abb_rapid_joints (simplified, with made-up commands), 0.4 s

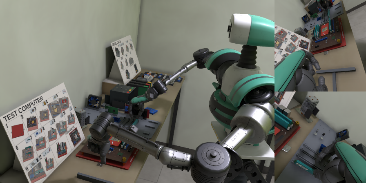R joints 62 86 -88 126 27 -56 83, 420 -338 897, 5 -1 -100, 95 -30 5, 13, tips 15 32 124, 24 61 125, 6 61 125, -10 40 66, -22 39 59. L joints 60 47 -54 81 98 -75 -56, 526 194 967, 0 0 -100, -18 98 0, 8, tips 18 -30 107, 18 -64 108, 7 -44 74, -10 -41 66, -22 -39 60. Torso joints 318. Base. Camera 435 1057 1565, -1 -94 -35, -99 -3 10
T_ROB_R: MoveAbsJ [62.3,85.5,-87.9,126.3,26.9,-55.8,82.8], v10, fine, tool0;
T_ROB_R: g_MoveTo 13.4;
T_ROB_R: Set_thumb [15.3,32.4,124.3];
T_ROB_R: Set_index [24.0,60.5,125.4];
T_ROB_R: Set_middle [6.4,61.1,125.5];
T_ROB_R: Set_ring [-9.9,40.1,65.9];
T_ROB_R: Set_little [-21.7,39.2,59.3];
T_ROB_L: MoveAbsJ [60.4,47.2,-54.4,81.3,97.6,-74.6,-56.3], v10, fine, tool0;
T_ROB_L: g_MoveTo 8.4;
T_ROB_L: Set_thumb [17.7,-30.4,106.7];
T_ROB_L: Set_index [17.8,-63.8,107.7];
T_ROB_L: Set_middle [6.6,-43.9,74.4];
T_ROB_L: Set_ring [-9.6,-40.7,65.9];
T_ROB_L: Set_little [-21.5,-38.8,59.8];
Set_torso [318.1];
Set_base [0.0,0.0,0.0];

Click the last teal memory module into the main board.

T_ROB_R: MoveAbsJ [61.2,85.7,-88.5,124.9,25.3,-53.8,83.6], v40, fine, tool0;
T_ROB_R: g_MoveTo 13.6;
T_ROB_R: Set_thumb [15.4,32.0,124.0];
T_ROB_R: Set_index [24.0,60.4,125.4];
T_ROB_R: Set_middle [6.6,61.7,125.2];
T_ROB_R: Set_ring [-9.9,39.9,65.6];
T_ROB_R: Set_little [-21.4,38.8,59.1];
T_ROB_L: MoveAbsJ [60.4,47.2,-54.4,81.3,97.5,-74.6,-56.2], v10, fine, tool0;
T_ROB_L: g_MoveTo 7.8;
T_ROB_L: Set_thumb [18.4,-30.4,106.0];
T_ROB_L: Set_index [17.8,-63.6,107.6];
T_ROB_L: Set_middle [6.6,-44.0,74.5];
T_ROB_L: Set_little [-21.3,-39.5,59.4];
